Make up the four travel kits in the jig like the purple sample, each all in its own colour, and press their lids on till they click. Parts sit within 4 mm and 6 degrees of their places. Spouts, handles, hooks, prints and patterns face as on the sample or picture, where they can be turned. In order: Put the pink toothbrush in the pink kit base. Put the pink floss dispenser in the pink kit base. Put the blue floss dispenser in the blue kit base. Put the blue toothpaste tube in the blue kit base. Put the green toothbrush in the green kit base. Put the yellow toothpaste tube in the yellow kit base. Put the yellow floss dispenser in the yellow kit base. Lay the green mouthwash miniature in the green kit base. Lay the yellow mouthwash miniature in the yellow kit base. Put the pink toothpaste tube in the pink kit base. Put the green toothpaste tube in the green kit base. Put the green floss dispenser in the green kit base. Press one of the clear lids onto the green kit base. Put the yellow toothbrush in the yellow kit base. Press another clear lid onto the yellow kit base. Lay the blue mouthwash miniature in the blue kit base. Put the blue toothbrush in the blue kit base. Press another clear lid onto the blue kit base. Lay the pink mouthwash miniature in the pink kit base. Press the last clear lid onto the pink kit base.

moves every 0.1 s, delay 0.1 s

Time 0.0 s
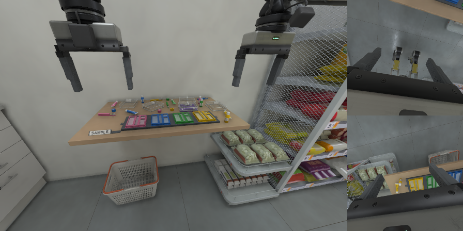C527 R558520338500600500401500483110e590488278 L455519321500600500598500517110e420480260 E490527

hold
R500498500 L500498500
R500494500e500494500 L500494500e500494500
R500488500e500487500 L500488500e500487500
R500482500e500481500 L500482500e500481500
R500477500e499479500 L500477500e501479500
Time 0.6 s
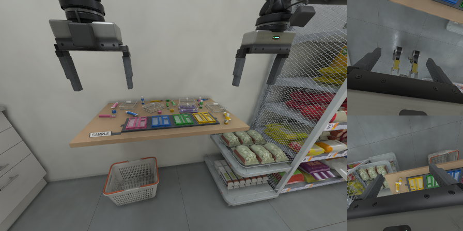C527 R558519338500600500401500483110e590488278 L455518321500600500598500517110e420480260 E490527

R500474500e498478501 L500474500e502478500
R500476500e499479500 L500476500e501479500
R500479500e500479500 L500479500e500480500
R500480500e500479500 L500480500e499480500
R500479500e500479500 L500479500e500479500
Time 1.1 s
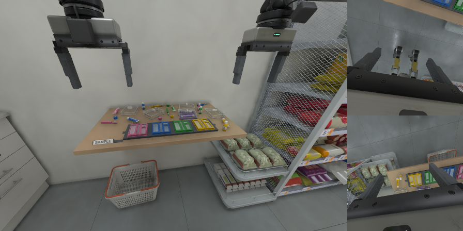C527 R558518338500600500401500483110e589487278 L455517321500600500598500517110e420480260 E490527

R500479500e500479500 L500479500e500479500
R500479500e500479500 L500479500e500479500
R500480500e500479500 L500479500e500479500
R500480500e500479500 L500480500e500479500
R500480500e501480500 L500481500e499479500
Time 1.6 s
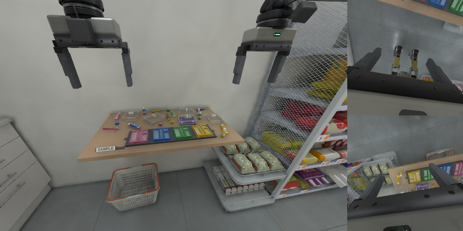C527 R558518338500600500401500483110e589487278 L455517321500600500598500517110e420480260 E490527

R500480500e501479500 L500480500e499479500
R500480500e501479500 L500479500e500479500
R500478500e500479500 L500478500e500479500
R500480500e500479500 L500480500e500479500
R500485500e502480499 L500485500e498480500
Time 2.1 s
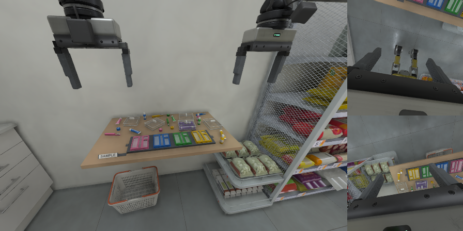C527 R558519338500600500401500483110e589489278 L455517321500600500599500517110e420481260 E490527

R500491500e503487500 L500492500e498486500
hold
hold
L500499500
hold
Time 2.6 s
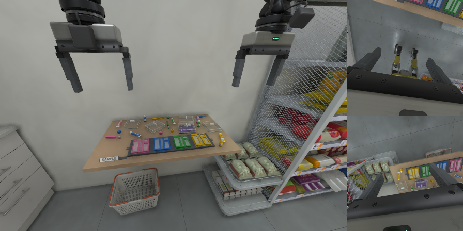C527 R558520338500600500401500483110e590488278 L455519321500600500598500517110e419480260 E490527

hold
B502500498
B509500488
B521500473
R501501502 L501501502 B534499458
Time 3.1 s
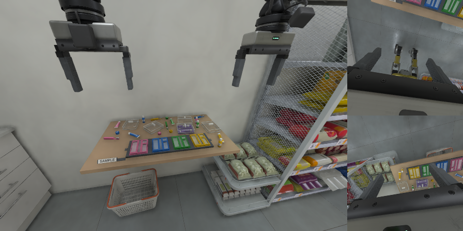C527 R558519338500600501401500483110e590488278 L455519321500600501599499517110e420480261 E490527

B544498445
R501501501 L501501503 B551497435
B556496429
R502500500 B557496428
L501500500 B555496430
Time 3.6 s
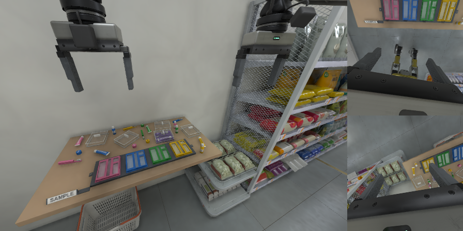C527 R558520338500600500401500483110e589488277 L455519321500600500599500517110e419480255 E490527

B550497436
B543498446
R499499499 B533499458
L499499499 B521499473
B509499490
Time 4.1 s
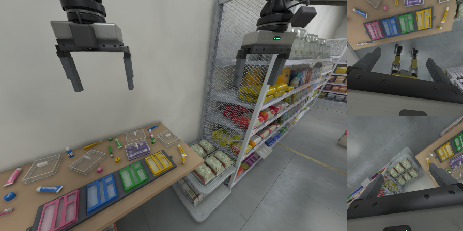C527 R558520338500600500401500483110e590488277 L455519321500600500598500517110e420480260 E490527

R499499498 L499499497 B504500507
B509501523
R497500501 B518501539
L498502503 B526501553
R499501503 L498501502 B531501563
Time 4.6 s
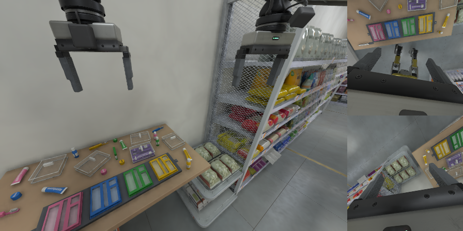C527 R558520338500600500401500483110e591488274 L455519321500600500598500517110e420480260 E490527

B534502568
R498500500 B535502571
B534502569
B530502563
B525502553
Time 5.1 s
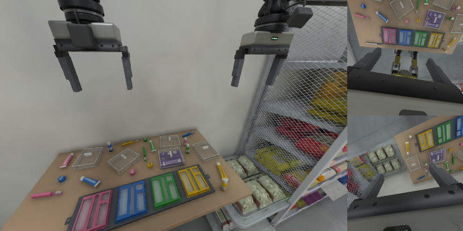C527 R557520338500600500401500483110e590488278 L454519321500600500598500517110e419480259 E490527

B519501541
R502499499 B512500526
hold
R503499498 L502499499
L502499499
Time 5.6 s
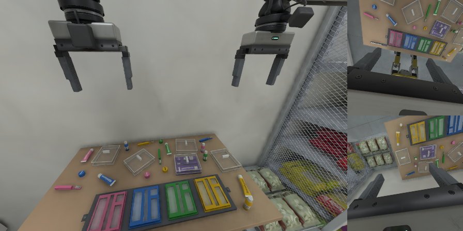C527 R558520338500600500401500483110e590488278 L455519321500600500599500517110e419480260 E490527

hold
R499501501
hold
hold
hold
R500500500500501500500 L499500500
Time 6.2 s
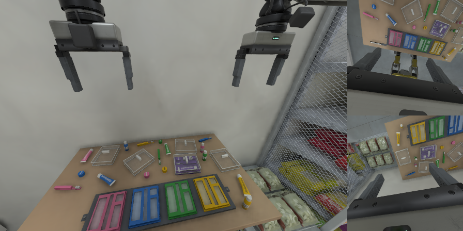C527 R558520338500600500401500483110e590488278 L455519321500600500598500517110e419480260 E490527

R503500497500505500500e505504500 L495500498
R507501494500511500460e511508499 L488500494500501500460
R512504490500521501460e518513496 L476501489501502500460
R515506486500530501460e521512490 L466502484501503500460e465506482
R517510485500538501466e523512487 L456504479502505499460e455512478
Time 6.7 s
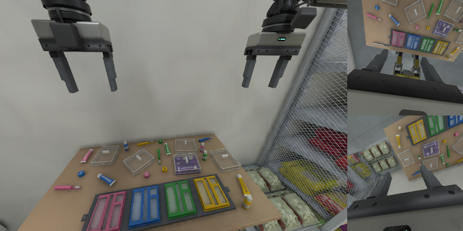C527 R563522333499600500402499519043e597493276 L443519315501600502599499514055e410481255 E490527

R516515486500544502500e523515488 L449508476502506499466e453516472
R514518488499547502500e523520491 L447513475502506500500e455519468
R512519490499547502500e519519493 L448516476502507500500e458522467
R509520492499546502500e517519495 L450522477503508500500e461526468
R507520493498546502500e515518494 L453528478503508500500e463533469
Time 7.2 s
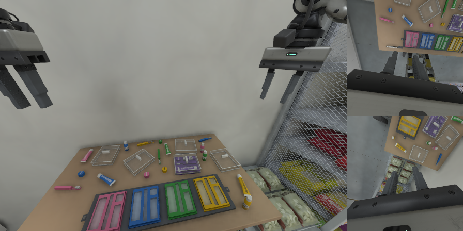C527 R570532328496600502449497586036e608502271 L416528303502600507600498500036e387493238 E490527

R506520494498547502500e513517495 L457534480503508500500e465542474
R506520495498547502500e512518495 L460539482502507500500
R505520496498547502500 L464545484502507500500
R505520496497547502500 L470549486503508500500
R504520496497546503500e509517496 L476553488503508501500
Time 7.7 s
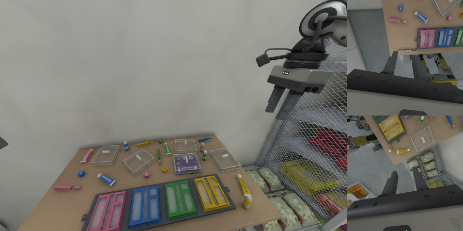C527 R573541325494600502524500597036e614511268 L398549295504599511599498488036e371516224 E490527

R503520497497546503500 L481555491503507501500
R504520498497547502500 L486556494503506501500
R503520498496547502500 L490556495502506500500
R502520498496546503500 L494552496502505500500
R502520498496546503500 L497544498502504500500
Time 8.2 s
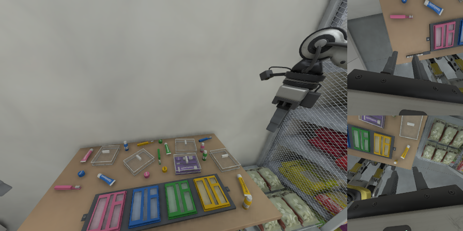C527 R574552324490600502589508546036e618518266 L391578291505599516597499476036e368534214 E490527

R503520498496547502500 L498530499
R502520498496547502500 L499518500
R502521499495546503500 L500508500
R502521499495546503500
R502522499495546503500 L500500500
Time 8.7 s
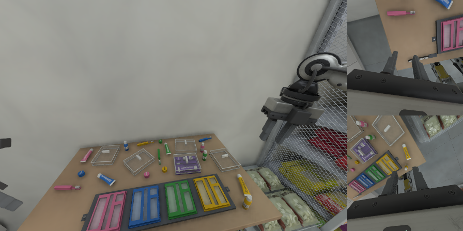C527 R575563323488599503592512463036e621525263 L390587291505598517597500474036e368536212 E490527

R501522498494546503500
R501523499494546503500
R501524499494546503500
R501526499494546503500
R500526500494546503500
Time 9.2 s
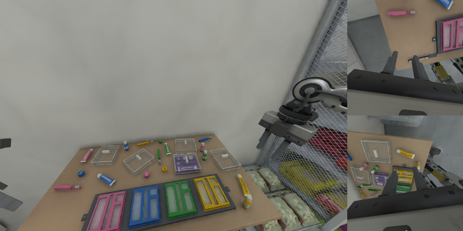C527 R576577323485599504524507403036e622531260 L390587291505598517597500474036e368536212 E490527

R500526500494542503500 L500500500500501500500
R500524499495535503500
R501519499496525502500
R500512500497516501500
R500506501499508501500
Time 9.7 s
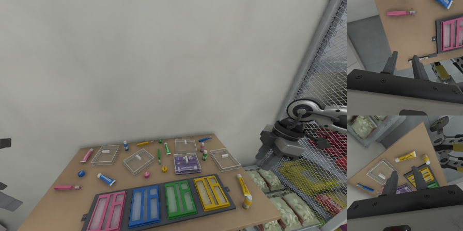C527 R576587322483599504475500403036e623535259 L390587291505598517596500473036e368536212 E490527

hold
hold
hold
E505509
E518532
E535564
